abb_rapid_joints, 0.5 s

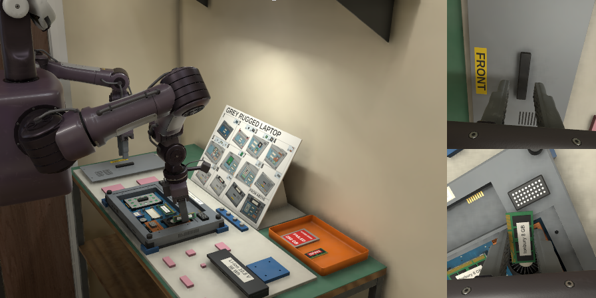R joints 110 11 -126 106 -54 0 20, 452 -27 838, 18 2 -98, -30 -95 -7, 29. L joints 110 79 -122 94 -77 3 -72, 423 479 850, 0 0 -100, 8 -100 0, 29. Torso joints 684. Base. Camera -70 -1274 1564, 43 83 -36, 89 -46 1
T_ROB_R: MoveAbsJ [110.3,11.5,-125.7,106.2,-53.9,0.3,19.9], vmax, fine, tool0;
T_ROB_R: g_MoveTo 28.5;
T_ROB_L: MoveAbsJ [109.5,79.3,-121.7,93.6,-76.9,2.6,-72.0], vmax, fine, tool0;
T_ROB_L: g_MoveTo 28.5;
Set_torso [683.6];
Set_base [0.0,0.0,0.0];

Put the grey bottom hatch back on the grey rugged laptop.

T_ROB_R: MoveAbsJ [111.2,11.5,-122.9,101.1,-58.0,13.5,18.2], vmax, fine, tool0;
T_ROB_R: g_MoveTo 0.0;
Set_base [0.0,-0.1,0.0];
